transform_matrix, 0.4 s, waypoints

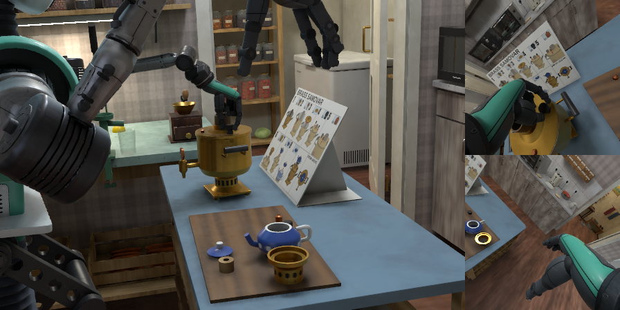R 366 -470 468, 1 0 -100, 100 1 1, 96, tips 15 -12 123, 21 106 124, 4 106 125, -13 107 122, -28 104 102. L 607 280 220, 1 0 -100, -99 12 -1, 3, tips 0 -34 125, 29 -59 126, 7 -45 69, -10 -42 61, -22 -41 56. Base. Camera -4 -1128 546, 39 88 -26, 91 -41 -5
right matrix: -0.009 1.000 0.006 0.366 1.000 0.009 0.002 -0.470 0.002 0.006 -1.000 0.468; gripper: 0.096; thumb: 0.015 -0.012 0.123; index: 0.021 0.106 0.124; middle: 0.004 0.106 0.125; ring: -0.013 0.107 0.122; little: -0.028 0.104 0.102
left matrix: -0.121 -0.993 0.007 0.607 -0.993 0.121 0.001 0.280 -0.002 -0.007 -1.000 0.220; gripper: 0.003; thumb: 0.000 -0.034 0.125; index: 0.029 -0.059 0.126; middle: 0.007 -0.045 0.069; ring: -0.010 -0.042 0.061; little: -0.022 -0.041 0.056
base: 0.000 0.000 0.000

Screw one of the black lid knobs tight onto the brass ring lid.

right matrix: -0.009 1.000 0.006 0.366 1.000 0.009 0.002 -0.470 0.002 0.006 -1.000 0.467
left matrix: -0.122 -0.993 0.007 0.607 -0.993 0.122 0.000 0.280 -0.001 -0.007 -1.000 0.220; gripper: 0.016; thumb: 0.013 -0.025 0.125; index: 0.017 -0.068 0.126; middle: 0.007 -0.045 0.068
